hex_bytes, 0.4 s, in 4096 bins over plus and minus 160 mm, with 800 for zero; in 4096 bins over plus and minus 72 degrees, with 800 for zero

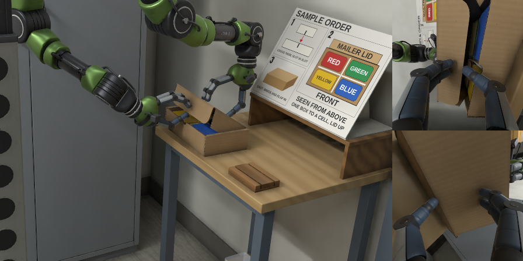R 112 611 1709, -56 76 -33, -75 -63 -19, 78, tips 0 -47 146, 12 48 147, -12 50 147. L 7 606 1643, 93 2 37, -2 100 -1, 19, tips 0 17 145, 12 -16 147, -12 -22 148. Base. Camera 706, 3 38 93, 100 -7 0

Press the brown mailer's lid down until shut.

8017FF81185C7E57F98498007EE8018008008008007EC7FD80B82E8235F778E7CCFFF8007527BA80088D7CE80083B7D3800800800
